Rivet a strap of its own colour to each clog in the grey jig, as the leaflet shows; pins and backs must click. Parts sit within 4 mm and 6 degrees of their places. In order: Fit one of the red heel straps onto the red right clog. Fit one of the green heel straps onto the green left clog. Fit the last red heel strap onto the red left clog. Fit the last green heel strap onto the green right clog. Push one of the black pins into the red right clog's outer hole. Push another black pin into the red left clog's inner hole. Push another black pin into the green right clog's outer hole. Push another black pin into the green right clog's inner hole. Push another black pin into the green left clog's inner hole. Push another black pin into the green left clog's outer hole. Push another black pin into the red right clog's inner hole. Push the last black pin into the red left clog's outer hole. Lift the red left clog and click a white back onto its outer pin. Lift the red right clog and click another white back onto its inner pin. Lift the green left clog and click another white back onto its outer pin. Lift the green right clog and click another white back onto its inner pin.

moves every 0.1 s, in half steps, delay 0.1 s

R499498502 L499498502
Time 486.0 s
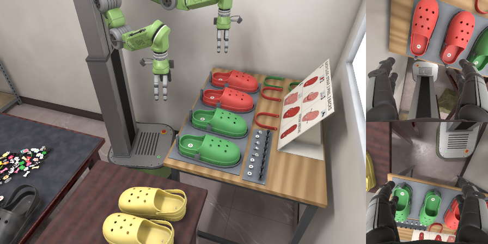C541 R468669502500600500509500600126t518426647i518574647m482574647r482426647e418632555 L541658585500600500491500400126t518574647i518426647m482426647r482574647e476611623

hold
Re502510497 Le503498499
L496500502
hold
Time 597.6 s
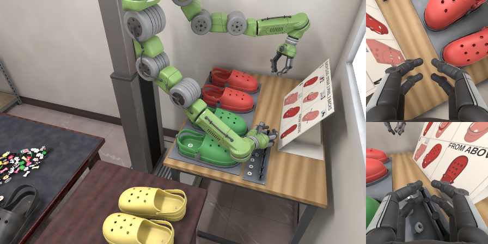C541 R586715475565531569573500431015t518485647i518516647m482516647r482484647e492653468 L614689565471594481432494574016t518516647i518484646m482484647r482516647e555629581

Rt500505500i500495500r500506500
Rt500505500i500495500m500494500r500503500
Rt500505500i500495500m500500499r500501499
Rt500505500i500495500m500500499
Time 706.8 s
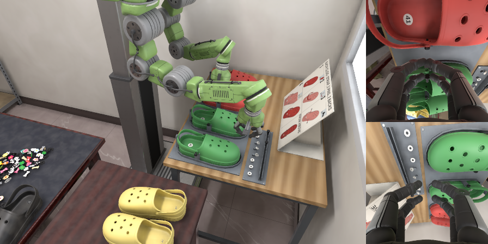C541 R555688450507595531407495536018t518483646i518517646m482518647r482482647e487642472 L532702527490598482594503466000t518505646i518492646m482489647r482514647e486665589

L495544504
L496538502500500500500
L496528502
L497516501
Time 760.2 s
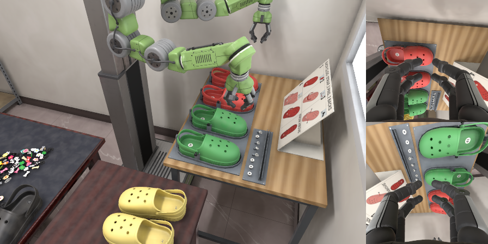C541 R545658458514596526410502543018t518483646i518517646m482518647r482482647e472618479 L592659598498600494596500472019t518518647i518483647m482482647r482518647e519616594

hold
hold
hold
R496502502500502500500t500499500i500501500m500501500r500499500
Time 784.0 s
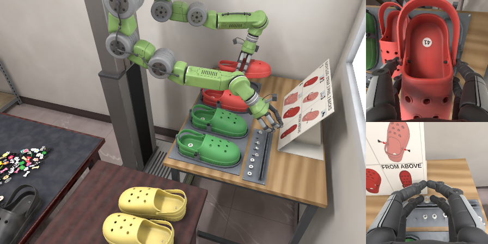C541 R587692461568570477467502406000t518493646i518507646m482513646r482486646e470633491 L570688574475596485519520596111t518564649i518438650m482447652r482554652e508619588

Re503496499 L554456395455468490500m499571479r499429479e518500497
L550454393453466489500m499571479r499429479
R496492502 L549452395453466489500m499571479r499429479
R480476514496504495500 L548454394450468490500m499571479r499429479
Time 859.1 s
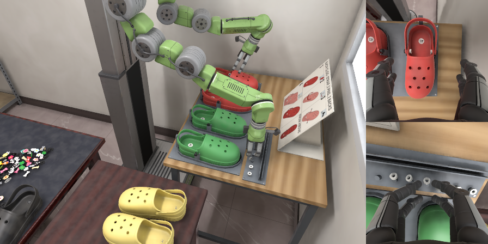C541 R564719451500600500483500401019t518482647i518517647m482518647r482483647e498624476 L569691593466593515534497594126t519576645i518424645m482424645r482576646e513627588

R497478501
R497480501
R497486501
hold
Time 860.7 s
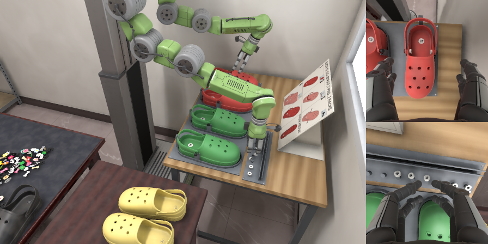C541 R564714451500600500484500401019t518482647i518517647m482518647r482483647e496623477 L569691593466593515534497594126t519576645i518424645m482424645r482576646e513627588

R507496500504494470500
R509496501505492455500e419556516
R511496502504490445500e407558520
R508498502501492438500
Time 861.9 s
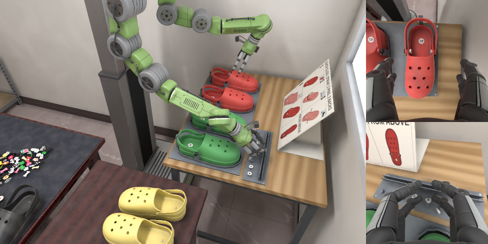C541 R570713450573568501494507400019t518482647i518517647m482518647r482483647e461646486 L569691593466593515534497594126t519576645i518424645m482424645r482576646e513628588

hold
R500508500498504503500
R500516500498506508500
R502522501498508511500
R502524501498508511500
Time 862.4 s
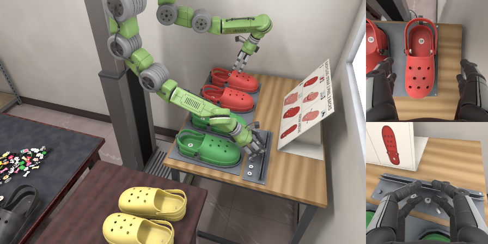C541 R571714450571570498492506400019t518482647i518517647m482518647r482483647e461646486 L569691593466593515534497594126t519576645i518424645m482424645r482576646e513628588

R500522500
R497516501500502504500
R497512501
R500504500
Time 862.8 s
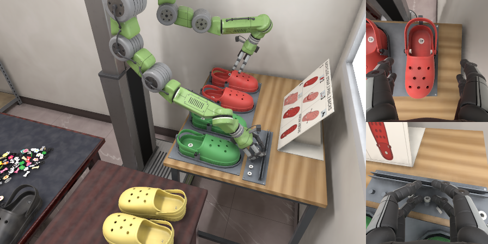C541 R571720450567574495488505401019t518482647i518517647m482518647r482483647e464645486 L569691593466593515534497594126t519576645i518424645m482424645r482576646e513628588

R497502501
hold
Rt500503500i500497500m500497500r500503500
Rt500505500i500495500m500495500r500505500
Rt500505500i500495500
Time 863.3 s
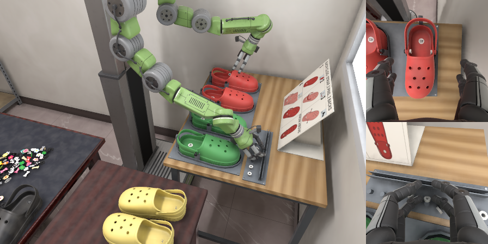C541 R571720450567574495488504401018t518483647i518517647m482517647r482483647e465645485 L569691593466593515534497594126t519576645i518424645m482424645r482576646e513628588

Rt500505500i500495500m500495500r500505500
Rt500505500i500495500m500499500r500501500
Rt500505500i500495500m500500499
Rt500505500i500494500r500500499
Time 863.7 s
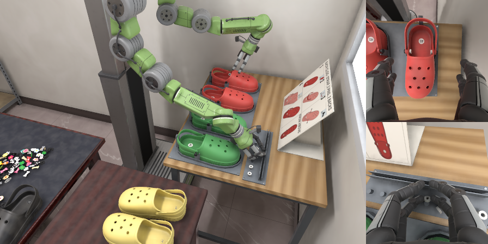C541 R571720450567574495488504401006t518489647i518511647m482515647r482486647e465645485 L569691593466593515534497594126t519576645i518424645m482424645r482576646e513628588

Rt500505500i500494500
Rt500502499i500496498m500495499r500506498
Rt500505497i500492495m500489497r500512496
Rt500501498i500497497m500494499r500507498
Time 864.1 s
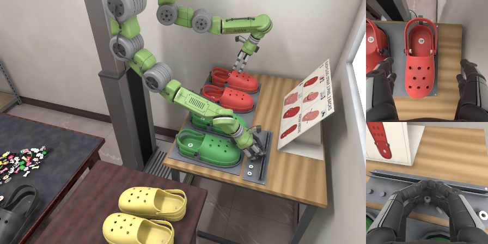C541 R571720450567574495488504401000t518494647i518507647m482515646r482486647e465645485 L569691593466593515534497594126t519576645i518424645m482424645r482576646e513628588

R497496501i500497498
R497492501
R500486500
R501482498
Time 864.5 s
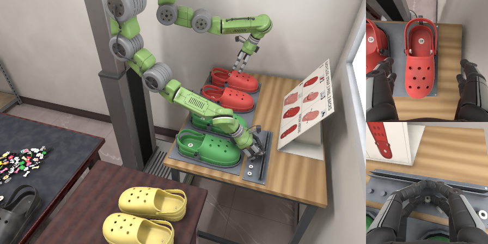C541 R571720450566575495488505401000t518493646i518506646m482515647r482488646e464645486 L569691593466593515534497594126t519576645i518424645m482424645r482576646e513628588

R498482499
R497486501
hold
hold
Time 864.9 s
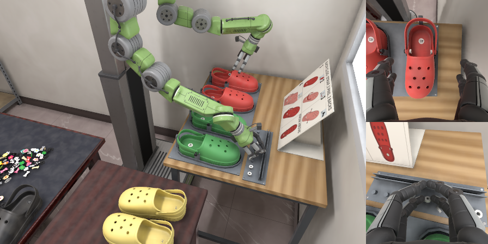C541 R571717450566575495488505401000t518493646i518506646m482515647r482488646e464645486 L569691593466593515534497594126t519576645i518424645m482424645r482576646e513628588

hold
hold
R502480497 L486500476494498499500t500503499i500497499m500498499r500503499
R506456494 L474502448488498500500t500508495i500492495m500492495r500508495
R512434491501502498500 L464504426487498502500
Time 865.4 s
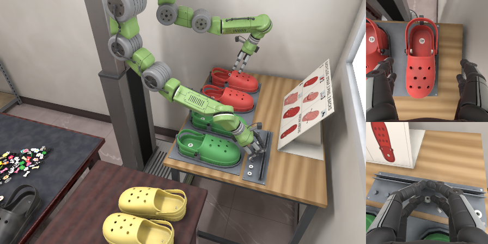C541 R571715450566575495488505401000t518493646i518506646m482515647r482488646e464644486 L568691591466593513533499594126t519576645i518424645m482424645r482576646e512628587

R515424490 L458506413488496500500
R519422488501502498500 L453506401491496499500
R519426488 L450508395
R515442490 L446510397500500500500
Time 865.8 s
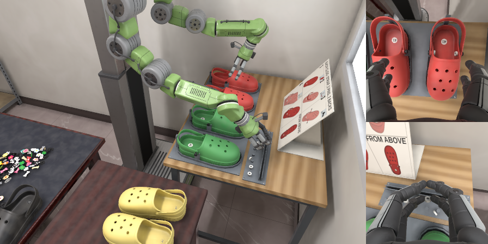C541 R575700448567574495487505401000t518493646i518506646m482515647r482488646e464640485 L560693573466594506531506595126t519584640i518417641m482416641r482583641e506627584

R508462493503500499500 L442514404503500499500
R504482498 L446514418505500499500
R500492500 L452514435505502499500
L463512456503502499500
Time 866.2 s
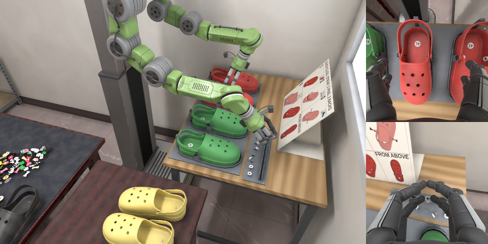C541 R577692446568574495486506401000t518493646i518506646m482515647r482488646e466638484 L549695553467594508531503595126t519584640i518416640m482416640r482584641e500627579

L476508474503500499500
L488502489
L495500497500500500500
L497500501
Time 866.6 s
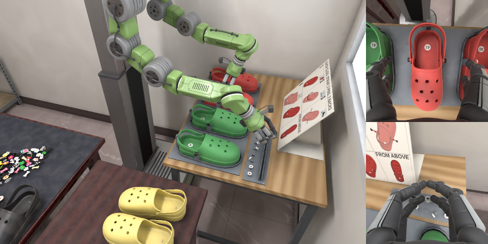C541 R577691446568574496486507401000t518493646i518506646m482515647r482488646e466638484 L544697546468594511532500595126t519584640i518416640m482416640r482584641e497627577

hold
L499502502
L499512502
L499524502
L499534502
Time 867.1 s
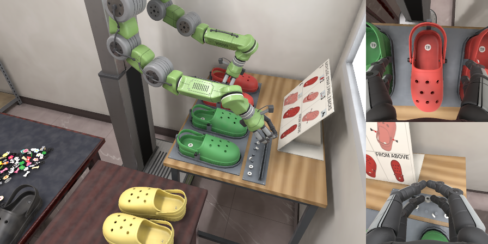C541 R577691446568574496486507401000t518493646i518506646m482515647r482488646e466638484 L543699546468594511532500595126t519584640i518416640m482416640r482584641e498628577

L498542503
L499542502
L499540502
L499534502
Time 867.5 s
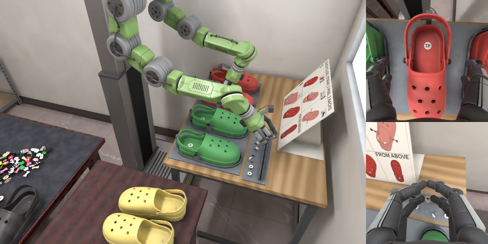C541 R577691446568574496486507401000t518493646i518506646m482515647r482488646e466638484 L544707546467594511532500595126t519584640i518416640m482416640r482584641e498632577

L497528501
L497522501
L499518502
L499514502
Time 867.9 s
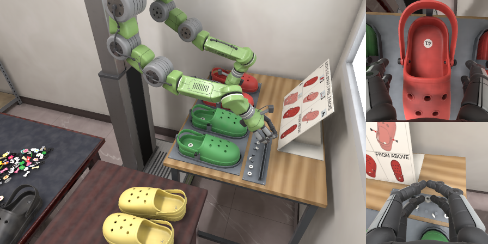C541 R577691446568574496486507401000t518493646i518506646m482515647r482488646e466638484 L543714546468594511532500595126t519584640i518416640m482416640r482584641e499634576

L499508502
hold
hold
Lt500497503i500501501m500502502r500497502
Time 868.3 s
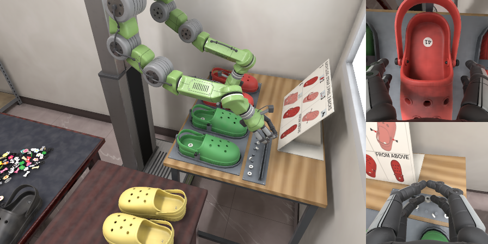C541 R577691446568574496486507401000t518493646i518506646m482515647r482488646e466638484 L544716546468594511532500595126t519584640i518416640m482416640r482584641e499635576

Lt500495504i500507504m500508505r500495503
Lt500494504i500510506m500510506r500495503
Lt500495503i500504503m500507504r500495503
Lt500496502i500503502m500505503r500495503
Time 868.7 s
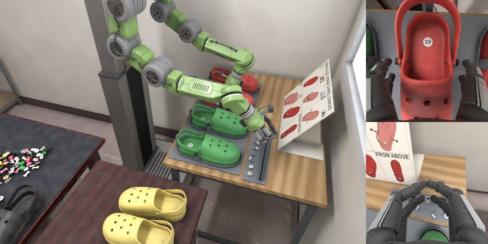C541 R577691446568574496486507401000t518493646i518506646m482515647r482488646e466638484 L544716546468594511532500595126t519579644i518423644m482423645r482580643e499635576

Li500503502m500502501r500495503
Lt500498501
Li500506502m500506502r500494502
Lt500488504i500521506m500521506r500479506
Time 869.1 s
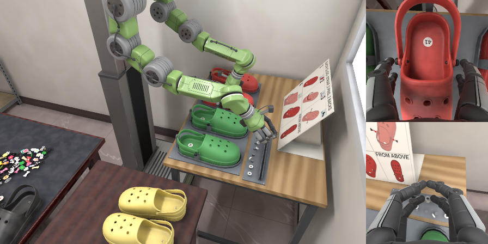C541 R577691446568574496486507401000t518493646i518506646m482515647r482488646e466638484 L544716546468594511532500595126t519575646i518425646m482426647r482575646e499635576

L497496501t500499501i500499500m500499500r500501500
L497494501t500499500i500499499m500498498r500501499
L499494502t500504498i500494497m500498496r500501496
Lt500502499i500496498m500507498r500493498
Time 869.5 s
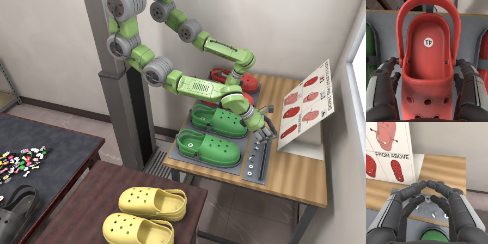C541 R577691446568574496486507401000t518493646i518506646m482515647r482488646e466638484 L543715546468594511532500595126t519572647i518430648m482431648r482570648e499635576

Lm500509499r500491499
Li500498500m500511500r500489500
Lm500511500r500489500
Lm500511500r500489500
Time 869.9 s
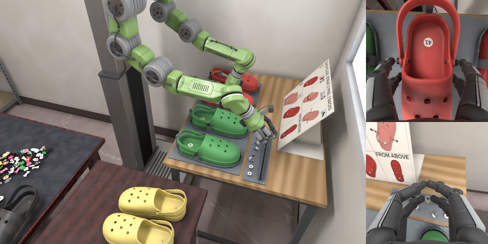C541 R577691446568574496486507401000t518493646i518506646m482515647r482488646e466638484 L544715546468594511532500595126t519574647i518426646m482442647r482558647e499635576

Lt500494502i500508503m500505501r500494501
Lt500476505i500535506m500530499r500470499
Lt500456503i500565499m500556488r500443488
Lt500443496i500582484m500573472r500426472
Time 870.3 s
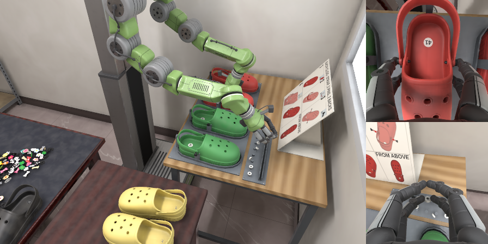C541 R577691446568574496486507401000t518493646i518506646m482515647r482488646e466638484 L544715546468594511532500595114t519566649i518436650m482446647r482555647e499635576

Lt500446496m500574471r500426471
hold
hold
L498500499500500500500m500574470
hold
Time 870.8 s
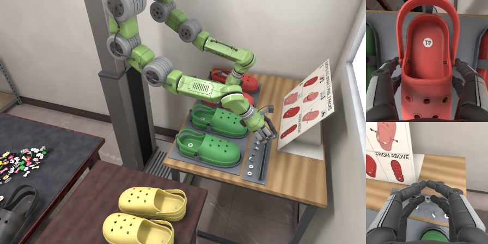C541 R577691446568574496486507401000t518493646i518506646m482515647r482488646e466638484 L544715546467594511532500595110t519563649i518437650m482446647r482553647e499635576

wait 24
Li500578484
hold
hold
hold
hold
hold
hold
hold
hold
hold
hold
hold
hold
hold
hold
hold
hold
hold
hold
hold
Lm500575470
hold
hold
hold
hold
hold
hold
hold
hold
hold
Li500577484
hold
hold
hold
hold
hold
hold
hold
hold
hold
hold
hold
hold
hold
Lr500426471
hold
hold
hold
hold
hold
hold
hold
hold
hold
Lt500449497i500577485
L497498501
Re503498499 L497492501e497504501
L499482502e496500502
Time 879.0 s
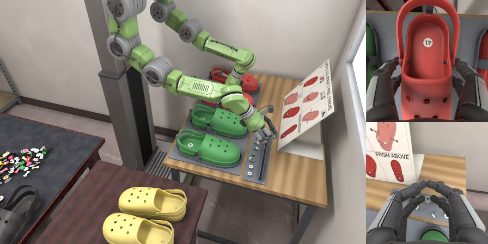C541 R577691446568574496486507401000t518493646i518506646m482515647r482488646e466638484 L543715546467594511532500595110t519563649i518437650m482446647r482553647e499635576

Re500504500 L499468502e496490502
L499458502e496482502
L499448502e497482501
Re502506501 L500440500e499476502
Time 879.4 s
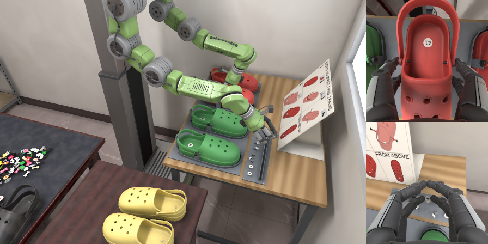C541 R577691446568574496486507401000t518493646i518506646m482515647r482488646e466638484 L544708546468594511532500595110t519563649i518437650m482446647r482553647e498633577

Re500512500 L511436493494496499500e503470502
L524436486486492496500
R499498502 L546438473476484493500
L561446462468476491500
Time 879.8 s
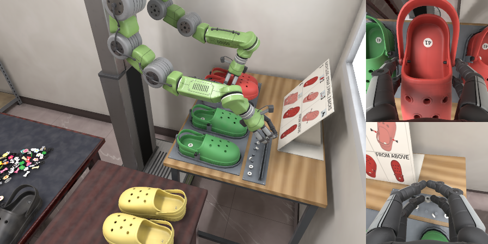C541 R577691446568574496486507401000t518493646i518506646m482515647r482488646e466639484 L547694543470595503528506596110t519563649i518437650m482446647r482553647e498628578

L577448450458470489500i500576485
L586450443451466488500
L589448438450462487500
R495496504 L584444438448462486500
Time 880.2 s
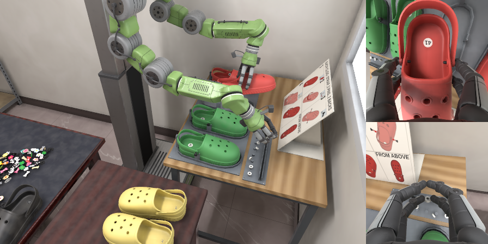C541 R577692446568574496486507401000t518493646i518506646m482515647r482488646e466639484 L565684531480592467508535594110t519563649i518437650m482446647r482553647e504626579

R485482522497506501500 L581440443447462488500
R472462544497514501500 L579440447445462487500
R462442566498518499500 L578444453445464487500
R457426582498520496500 L573450461444466489500
